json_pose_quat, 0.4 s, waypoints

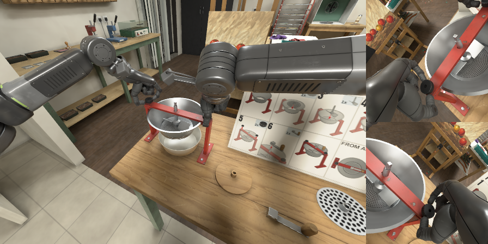R 522 -3 988, 0 -1 -100, 99 -11 0, 18, tips 17 24 106, 17 69 108, 7 45 63, -10 42 57, -22 42 51. L 595 219 988, 0 1 -100, -74 67 1, 18, tips 18 -24 107, 18 -69 108, 7 -44 63, -10 -42 56, -22 -42 51. Base. Camera 162 16 1279, 75 13 -65, 15 -99 -2
{"right": {"position": [0.522, -0.003, 0.988], "rotation": [0.002, 0.746, 0.665, -0.004], "gripper": 0.018, "thumb": [0.017, 0.024, 0.106], "index": [0.017, 0.069, 0.108], "middle": [0.007, 0.045, 0.063], "ring": [-0.010, 0.042, 0.057], "little": [-0.022, 0.042, 0.051]}, "left": {"position": [0.595, 0.219, 0.988], "rotation": [0.001, -0.406, 0.914, 0.005], "gripper": 0.018, "thumb": [0.018, -0.024, 0.107], "index": [0.018, -0.069, 0.108], "middle": [0.007, -0.044, 0.063], "ring": [-0.010, -0.042, 0.056], "little": [-0.022, -0.042, 0.051]}, "base": [0.000, 0.000, 0.000]}

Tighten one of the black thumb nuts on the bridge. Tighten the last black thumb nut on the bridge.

{"right": {"position": [0.523, -0.003, 0.988], "rotation": [-0.003, 0.426, 0.905, -0.002], "index": [0.018, 0.068, 0.108], "middle": [0.007, 0.043, 0.074], "ring": [-0.010, 0.040, 0.066], "little": [-0.021, 0.039, 0.060]}, "left": {"position": [0.592, 0.219, 0.988], "rotation": [0.002, -0.728, 0.685, 0.000], "gripper": 0.017, "thumb": [0.017, -0.025, 0.106], "index": [0.017, -0.068, 0.108], "middle": [0.006, -0.044, 0.075], "ring": [-0.010, -0.040, 0.066], "little": [-0.021, -0.039, 0.060]}}
